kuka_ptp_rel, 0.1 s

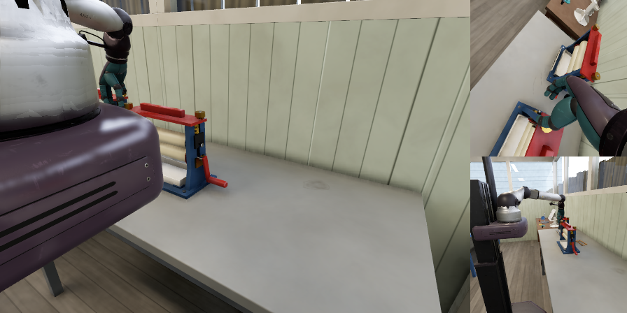R joints -77 78 -74 67 92 75 -76, 466 463 222, -3 -29 -96, 9 95 -29, 46, tips 19 13 125, 24 74 125, 6 75 125, -10 41 66, -22 39 60. Torso joints 829. Base. Camera -15 -265 397, 79 47 -40, 52 -85 2

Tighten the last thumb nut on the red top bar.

PTP_REL {A1 1.37, A2 0.40, A3 -0.16, A4 -1.70, A5 0.12, A6 0.35, A7 0.32}
GRIP(39.6)
